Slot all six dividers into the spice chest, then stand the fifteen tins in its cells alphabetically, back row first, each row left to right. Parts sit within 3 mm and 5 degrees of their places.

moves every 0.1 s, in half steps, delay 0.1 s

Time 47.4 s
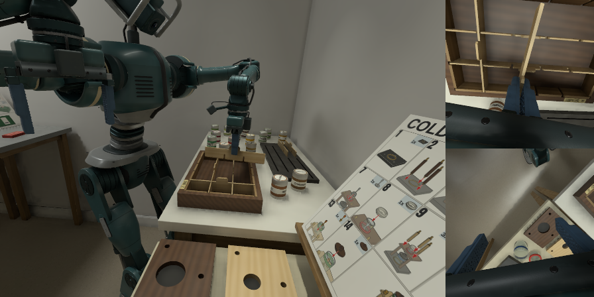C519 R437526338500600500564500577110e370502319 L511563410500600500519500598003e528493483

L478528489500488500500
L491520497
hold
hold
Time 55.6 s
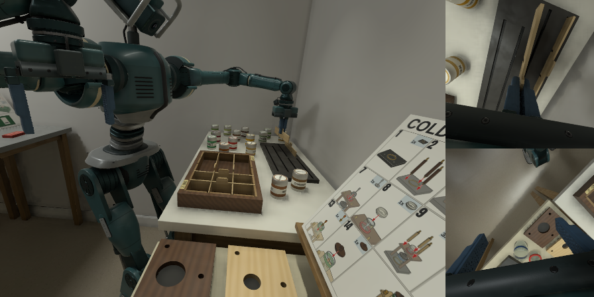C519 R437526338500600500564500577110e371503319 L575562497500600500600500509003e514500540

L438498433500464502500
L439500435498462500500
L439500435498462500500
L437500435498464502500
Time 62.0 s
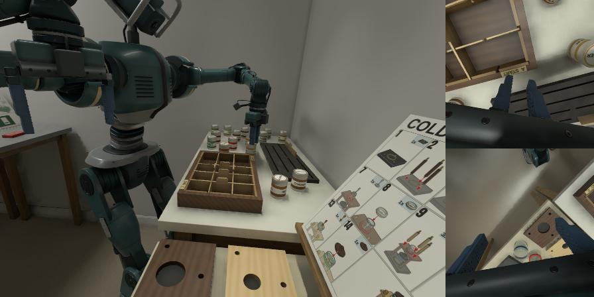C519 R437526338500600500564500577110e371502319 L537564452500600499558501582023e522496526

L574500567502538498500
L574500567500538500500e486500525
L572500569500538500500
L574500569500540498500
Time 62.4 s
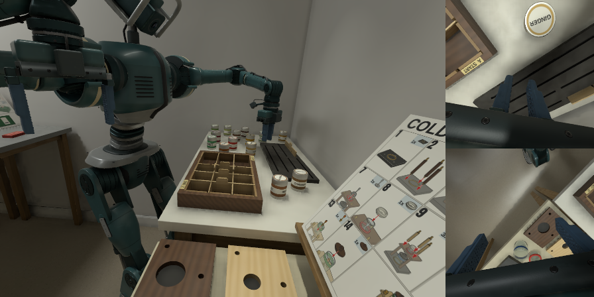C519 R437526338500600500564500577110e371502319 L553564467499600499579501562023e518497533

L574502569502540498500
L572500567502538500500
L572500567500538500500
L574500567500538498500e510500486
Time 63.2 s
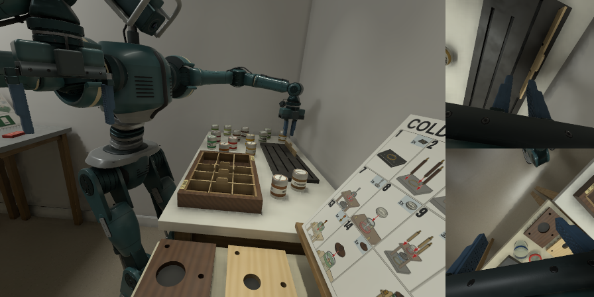C519 R437526338500600500564500577110e371502319 L588566500499600500600501505023e521501529

L519532515500510500500
L507518505500504500500
hold
hold
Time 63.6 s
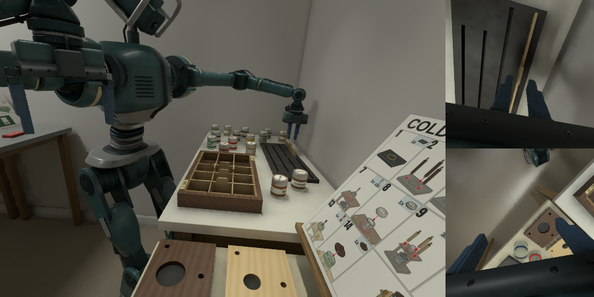C519 R437527338500600500564500577110e371502319 L592571503499600500600501497023e522503527

L500514498
L500528498
L500540498
L500544500500500500492
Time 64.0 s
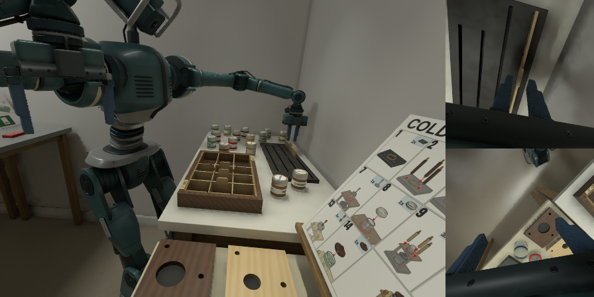C519 R437526338500600500564500577110e371502319 L592575503499600500600501497023e522505526

L500538500
L500526500
L500514500
hold
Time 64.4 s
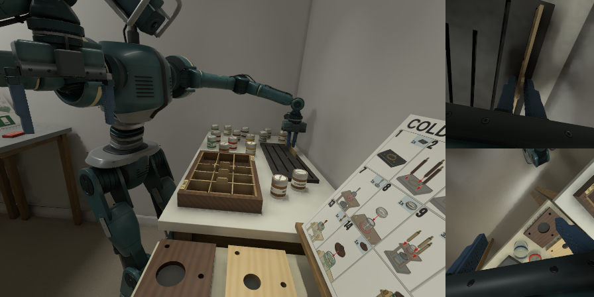C519 R437526338500600500564500577110e371502319 L592583503499600500600501497015e523508525

hold
L500500500500500500485
hold
hold
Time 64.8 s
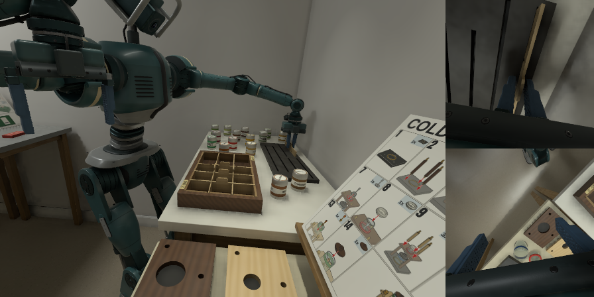C519 R437526338500600500564500577110e371502319 L592583503499600500600501497006e523508525

hold
hold
hold
L500482500
L500460498
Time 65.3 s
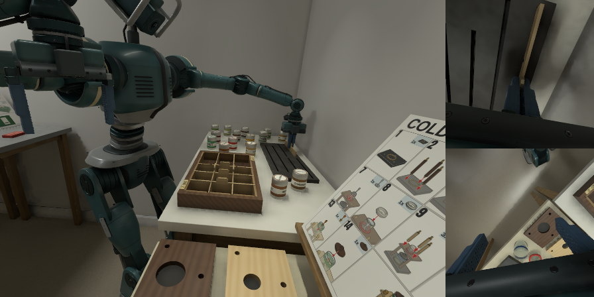C519 R437526338500600500564500577110e371502319 L592583503499600500600501497004e523508525

L498434498
L493416495500498500500e490458516
L475426482500488502500
L452446465500476502500
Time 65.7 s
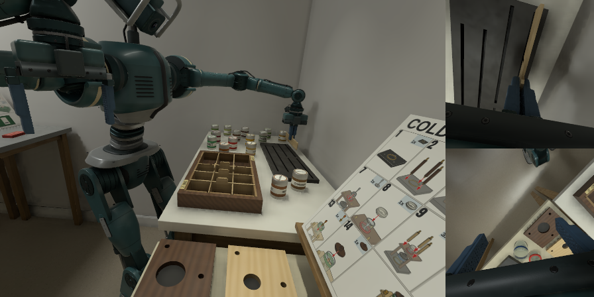C519 R437526338500600500564500577110e371502319 L591569502500600500600500498003e521502528

L440470455500468500500
L433486450500464500500
L431498448498464502500
L431502448498464502500
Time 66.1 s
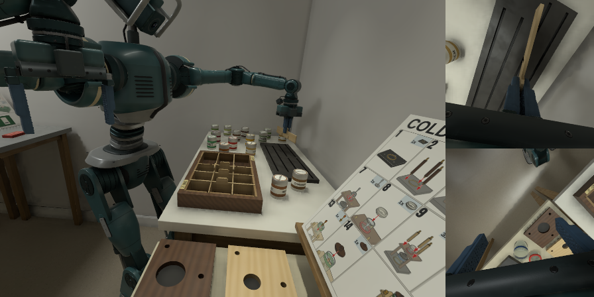C519 R437526338500600500564500577110e371502319 L577561492500600500597500523003e516498537

L431502448500464502500
L431500446500464502500e493490507
L431500446498464500500
L433502448498464500500
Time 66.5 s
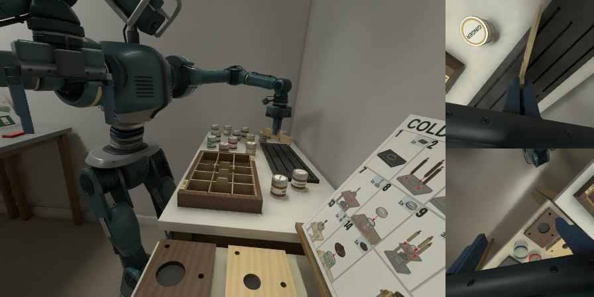C519 R437527338500600500564500577110e371503319 L561561480500600500587500549003e514497539

L433502450500464502500
L431502448500464502500
L431500446500464500500
L431500448498464500500
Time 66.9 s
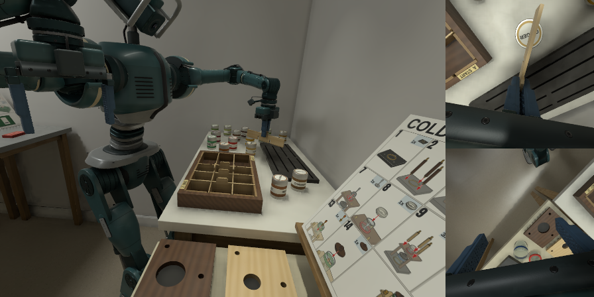C519 R437526338500600500564500577110e371503319 L548561470500600500573500569003e515497538

L433500448498462502500e515490477
L433500448500462502500e519484467
L431500448500464500500
L431500448500464500500
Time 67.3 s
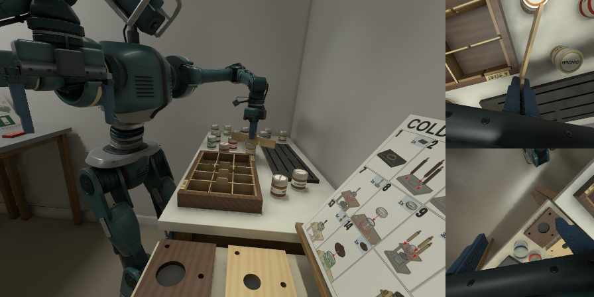C519 R437526338500600500564500577110e371502319 L533561459500600500551500586003e518495532

L431500448500464500500
L431504448500464500500
L433510450498464500500
L438520453498466502500
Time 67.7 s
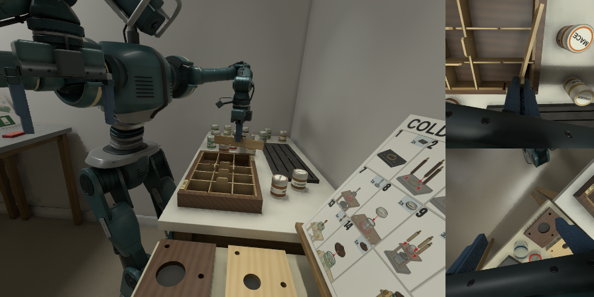C519 R437526338500600500564500577110e371502319 L515562446501600500522500598003e525494518

L456528469500476502500
L477530483500488500500
L491520493498494500500e502502489
hold
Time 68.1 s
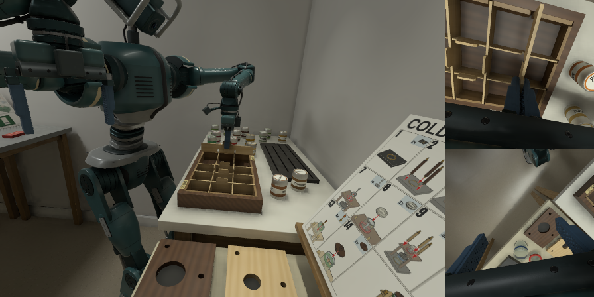C519 R437527338500600500564500577110e371502319 L507567440501600500507500600003e527496511

L500498500500500500500
hold
hold
hold
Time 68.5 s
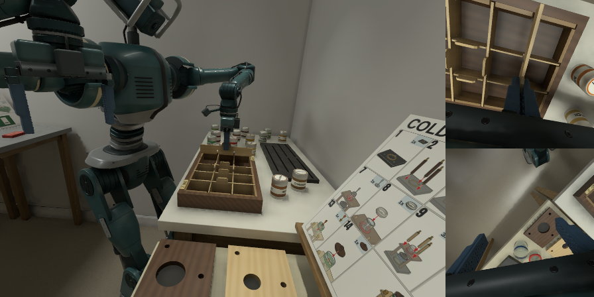C519 R437526338500600500564500577110e371503319 L507568440500600500506500600003e527495511

L502508500
L502516502
L500520502
L500520500
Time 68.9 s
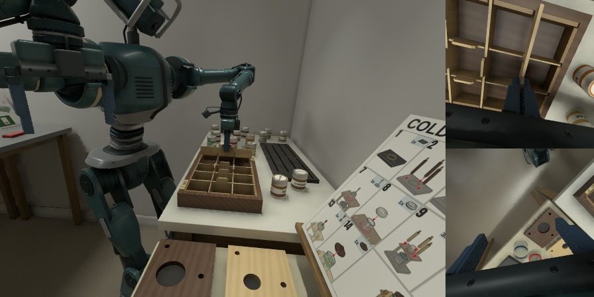C519 R437526338500600500564500577110e371503319 L507570440500600500507500600003e527496511

L500518500
L500518500
L500522500
L502530500
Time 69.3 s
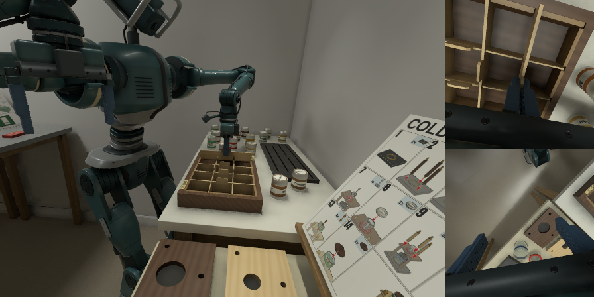C519 R437526338500600500564500577110e371503319 L507575440501600500507500600004e527499510

L504532499500500500500
L504528501
L504522501
L504516499
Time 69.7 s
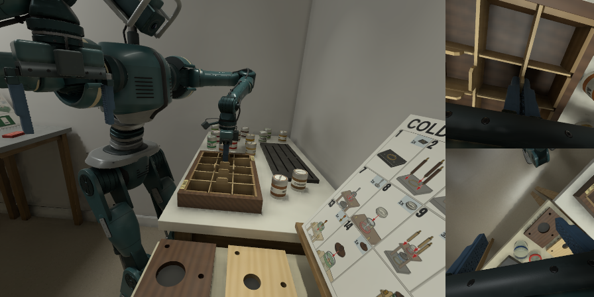C519 R437526338500600500564500577110e371503319 L507581440500600500507500600004e528502509

L502510500
hold
hold
L500500500500500500500
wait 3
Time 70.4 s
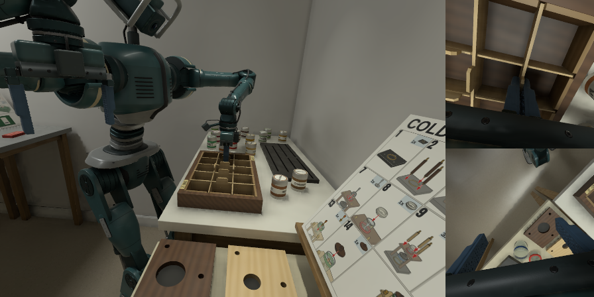C519 R437527338500600500564500577110e371503319 L507581440500600500507500600003e528503509

L500500500500500500517
hold
hold
hold
hold
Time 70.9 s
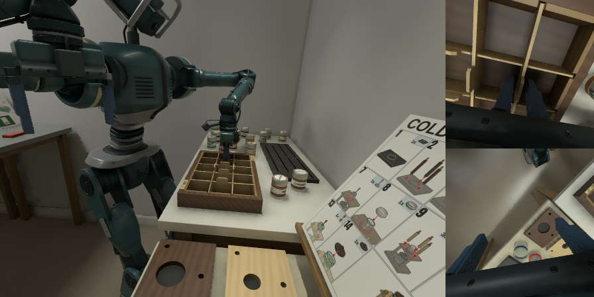C519 R437526338500600500564500577110e371503319 L507582440500600500507500600020e528503509

L500488500
L500472500500500500540
L501446506500502500540
L503424516500504500540
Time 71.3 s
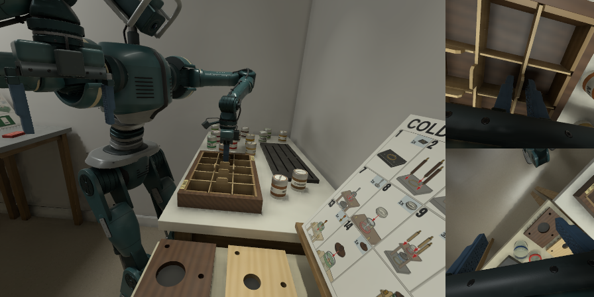C519 R437526338500600500564500577110e371503319 L507579440501600500507500600024e528501510

L507430541500508500533
L512452573500514500500
L513476595500520500500e452496605
L515492603500522500500e439508611
